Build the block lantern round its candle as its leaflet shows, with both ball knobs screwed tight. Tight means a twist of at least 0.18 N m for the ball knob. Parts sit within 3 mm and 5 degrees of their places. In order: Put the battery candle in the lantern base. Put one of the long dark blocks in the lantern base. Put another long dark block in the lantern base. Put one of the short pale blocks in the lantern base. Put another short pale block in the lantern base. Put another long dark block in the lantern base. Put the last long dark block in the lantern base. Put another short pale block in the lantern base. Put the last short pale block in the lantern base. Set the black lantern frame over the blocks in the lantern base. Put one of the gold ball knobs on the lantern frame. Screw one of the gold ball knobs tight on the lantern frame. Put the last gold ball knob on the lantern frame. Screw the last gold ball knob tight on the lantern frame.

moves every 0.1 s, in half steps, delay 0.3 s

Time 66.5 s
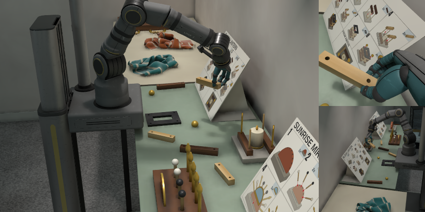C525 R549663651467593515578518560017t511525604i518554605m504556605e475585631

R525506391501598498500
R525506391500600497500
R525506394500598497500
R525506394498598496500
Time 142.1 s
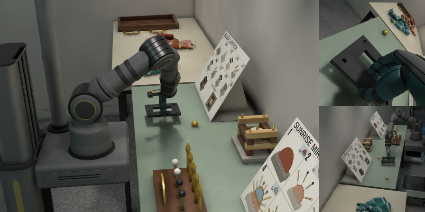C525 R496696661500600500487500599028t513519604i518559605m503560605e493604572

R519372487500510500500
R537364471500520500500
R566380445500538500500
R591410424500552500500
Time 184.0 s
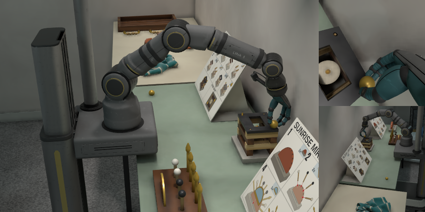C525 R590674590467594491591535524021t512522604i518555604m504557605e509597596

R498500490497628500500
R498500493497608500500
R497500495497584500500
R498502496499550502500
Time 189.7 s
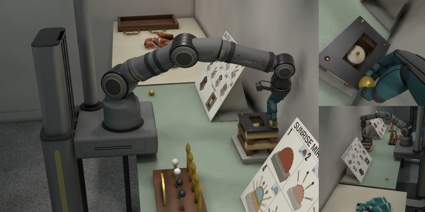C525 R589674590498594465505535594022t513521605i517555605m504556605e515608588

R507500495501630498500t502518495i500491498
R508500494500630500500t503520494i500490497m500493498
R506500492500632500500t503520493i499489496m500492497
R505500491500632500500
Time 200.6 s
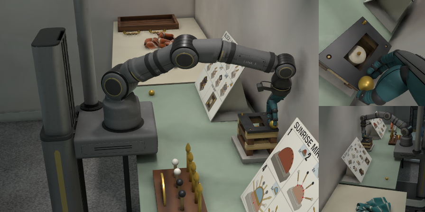C525 R589674590501594466498534594035t512515604i518563605m503564605e515609588

Rt500503500i500499501m500497500
Rt500508500i501493500m500492500
Rt500504500i501498500m500496500
Rt501506499i500495499
Rt501512497i500493498m500499499
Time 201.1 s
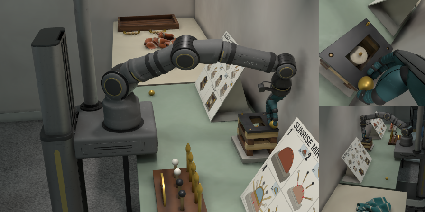C525 R589674590502594466494534594033t512517604i517562606m503562605e515609588

Rt502519494i499488496m500496498
R502500501500504500500
R503500503500522500500t502519495i499488497m500495499
R505500504500546500500
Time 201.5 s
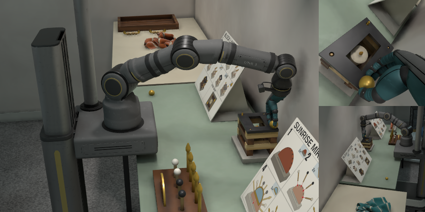C525 R589674590502594466495534594024t513521604i518557605m503558605e515609588

R507500504500580500500
R509500502500608500500t501519494
R511500499500624500500
R510500498501630498500
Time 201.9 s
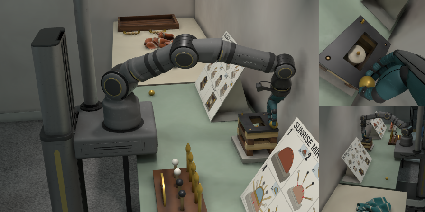C525 R589674590496594466510535593021t513522604i518555605m503556604e515608588

R511500496501630498500
R508500494501630498500
R508500494500630500500
R505500491500632500500
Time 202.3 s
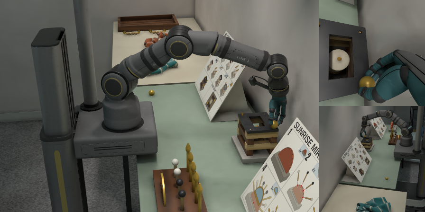C525 R590674590474594477569535564021t512522604i518555605m503556605e511602590

R503500490498632499500
R502500488498632499500
R500500490500630500500t502515496i500492498m501497499
R498500490500628500500t502512497i500493498e513514560
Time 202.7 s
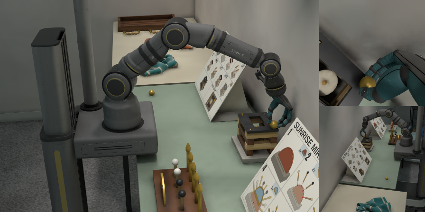C525 R590674590465594502594535497021t512522604i518555605m503557605e509596597

R496500492500610500500
R497500495497586500500t502513496
R498500496497550500500t502512497m500497499
R498500499499524502500t502513497
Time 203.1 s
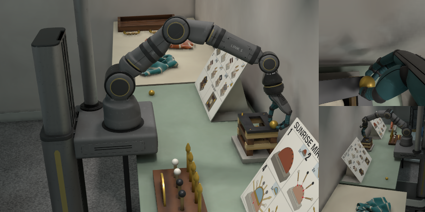C525 R591674589476594525565535432022t512522604i518556605m504557605e509596607

Rt502512497
hold
hold
Rt501506499i499496499m500498500
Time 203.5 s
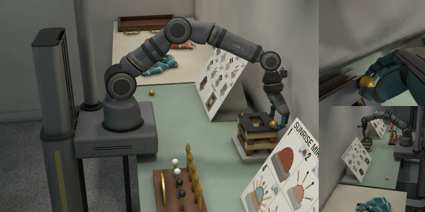C525 R591674589485594530542534416022t512522604i518556605m503558605e511598612

Rt499500500i500499500m500499500
Rt500499500i500501500m500501500
Rt500499500i500501500m500502500
Rt500498500i500502500m500503500
Rt500497500i500503500m500503500
Rt500495500i500505500m500504500
Rt501496500i499506500m500502500
Ri499506500
hold
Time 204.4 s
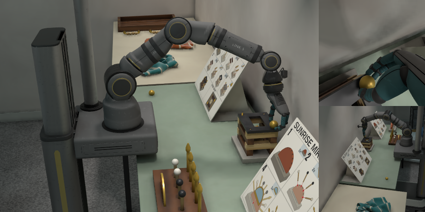C525 R590674589484594530542534416028t512519604i519559605m503561605e511598612

R501500498501488498500i500499500
R503498500501468498500i500498500
R503498503500438500500
R503496505500406500500
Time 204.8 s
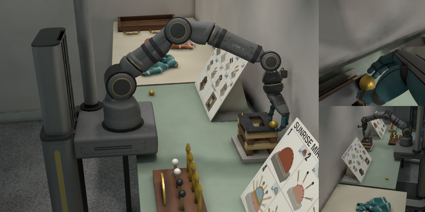C525 R590674589484594530542534416036t513516604i518564605m503563605e511598612

R502496507500384500500
R501496506500372500500
R501498506500370500500
R499498507501370498500
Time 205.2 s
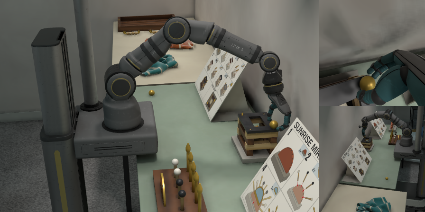C525 R591674589476594524565535433035t513515604i518563605m503563605e510597609

R498500506503370500500
R495500506501368498500
R495498506500368500500
R493500505500368500500
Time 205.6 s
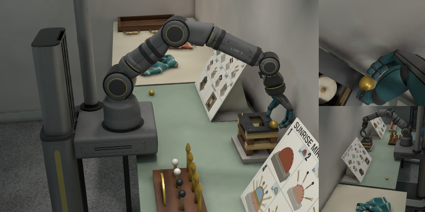C525 R590674590465594501594535496035t513515604i518563605m503563605e509596600

R493500502502370501500
R492502501502370501500
R491502498502382501500
R493502499500402500500
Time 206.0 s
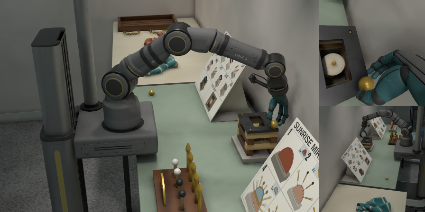C525 R590674590475594476569535564035t513515604i518563605m503563605e511600592

R496502499500432500500
R498502499500462500500
hold
Ri500501500
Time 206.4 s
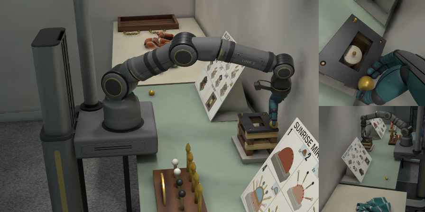C525 R589674590496594466510534593035t513515604i518563605m503563605e515608588

hold
Ri501502500
Rt500505500i500496500m500495500
Rt500511500i500490500m500489500
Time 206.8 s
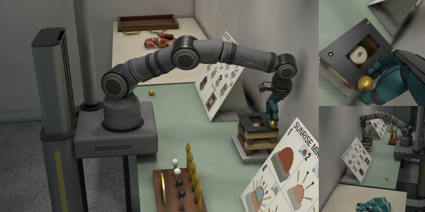C525 R589674590502594466494534594035t513515604i517562605m503563605e516610588

Rt500505500i500498500m500499500
Rt501510498i500495499m500499499
Rt502517495i500491497m500498498
Rt502519494i500490497m500495498
R500500503500512500500t502519494i499488497m500494499
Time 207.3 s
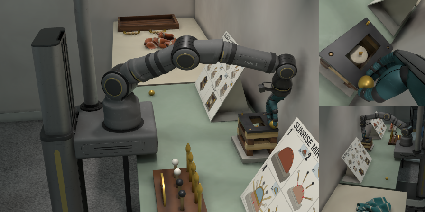C525 R589674590502594466495534594025t513520605i518558605m503558605e516610588

R502500504500532500500t502519494
R505500504500564500500
R506500502500596500500
R508500499500618500500
